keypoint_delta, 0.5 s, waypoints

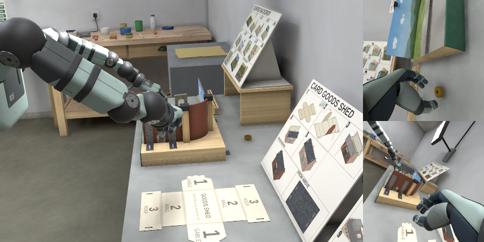R -61 401 997, -9 89 44, 50 -34 80, 12, tips 13 27 104, 20 51 105, 5 52 105, -8 34 55. L -129 546 1692, 26 90 34, -89 9 45, 40, tips 12 -13 104, 20 -65 105, 5 -66 105, -8 -34 56. Base. Camera 590, -2 35 94, 100 5 0

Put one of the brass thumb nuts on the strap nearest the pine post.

R500500500498502497503499504t500500500i500500500m500500500r500500500 L501530500505499500497500504t500500500i500500500m500500500r500500500 B500500500
